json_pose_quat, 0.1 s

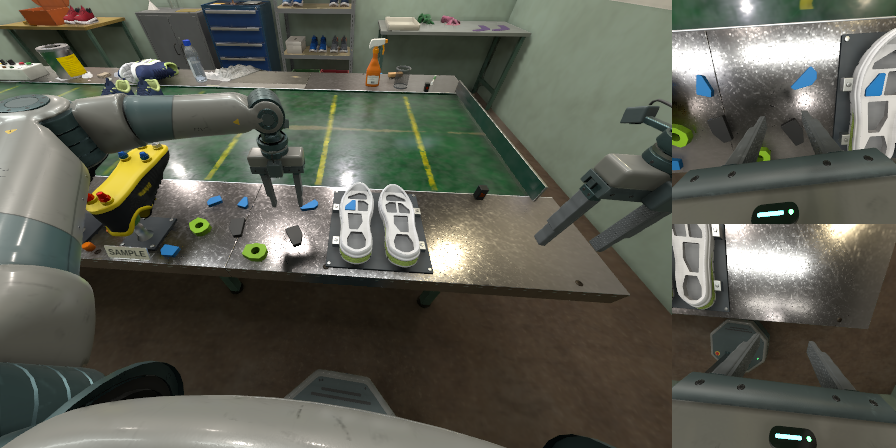R 440 -393 207, 0 0 -100, 0 -100 0, 88. L 585 219 87, 0 -1 -100, 15 -99 1, 65. Base. Head 8 49. Camera 132 10 547, 64 9 -76, 14 -99 0
{"right": {"position": [0.440, -0.393, 0.207], "rotation": [0.000, -1.000, 0.000, 0.000], "gripper": 0.088}, "left": {"position": [0.585, 0.219, 0.087], "rotation": [0.004, 0.997, 0.078, 0.001], "gripper": 0.065}, "base": [0.000, 0.000, 0.000], "head": [0.140, 0.863]}

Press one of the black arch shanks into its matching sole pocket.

{"right": {"position": [0.441, -0.393, 0.207], "rotation": [-0.001, -1.000, 0.000, 0.000]}, "left": {"position": [0.559, 0.302, 0.086], "rotation": [-0.001, 0.995, 0.095, -0.001]}, "head": [0.138, 0.862]}
